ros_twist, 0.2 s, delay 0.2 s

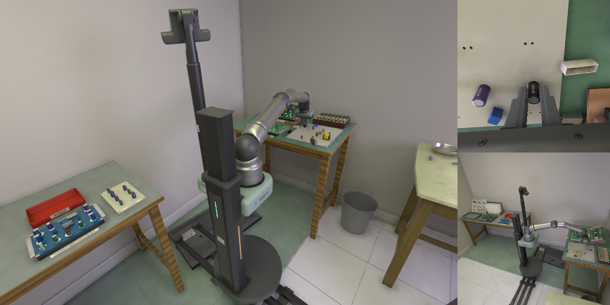R 822 56 23, 29 0 -96, -1 100 0, 15. Base. Camera -602 -510 607, 63 61 -47, 66 -75 -8

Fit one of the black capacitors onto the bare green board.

twist: {linear: {x: 0.000, y: 0.000, z: 0.012}, angular: {x: 0.00, y: 0.00, z: 0.00}}
gripper: {position: 0.000}
cmd_vel: {linear: {x: 0.000, y: 0.000}, angular: {z: 0.00}}
